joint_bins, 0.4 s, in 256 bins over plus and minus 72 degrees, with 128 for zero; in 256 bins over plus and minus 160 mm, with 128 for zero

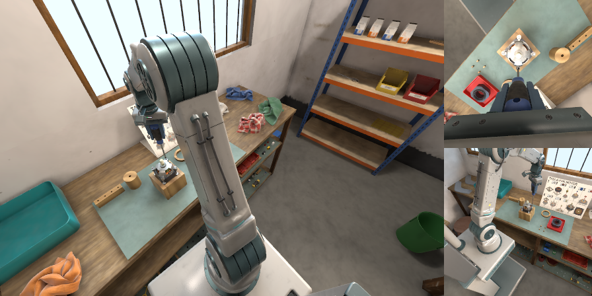R joints 7 21 3 100 -1 60 27, 548 -37 296, -1 1 -100, 51 86 0, 31. Torso joints 590. Base. Camera -15 100 781, 53 -43 -73, -63 -77 0

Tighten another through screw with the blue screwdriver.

116 128 113 128 134 128 200 49 128 128 128 128
